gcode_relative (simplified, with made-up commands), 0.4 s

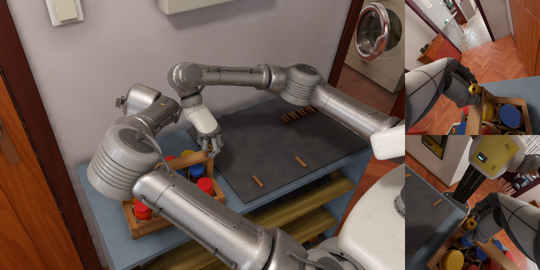R 591 24 176, 0 0 -100, -100 7 0, 27, tips 15 29 134, 26 72 136, 6 72 135, -11 43 71. L 669 289 175, 0 0 -100, 25 -97 0, 27, tips 15 -28 135, 26 -71 136, 7 -72 136, -11 -43 71. Base. Camera 18 555 944, 55 -49 -68, -65 -76 2

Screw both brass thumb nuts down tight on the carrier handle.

T1 G91 G1 X-0.6 Y0.6 Z0.2 A-0.1 B0.3 C-21.0 S10.3
T1 M100 (thumb) 0.6 6.3 -3.3
T1 M100 (index) -0.6 2.3 -1.6
T1 M100 (middle) 0.1 0.6 -2.1
T1 M100 (ring) -0.1 -0.5 -2.8
T2 G91 G1 X0.3 Y0.7 Z-0.2 A-0.2 B0.2 C-20.8 S10.0
T2 M100 (thumb) -0.5 -4.9 -2.0
T2 M100 (index) -0.7 2.4 -1.5
T2 M100 (middle) 0.0 1.6 -1.2
T2 M100 (ring) 0.0 -0.1 -1.0
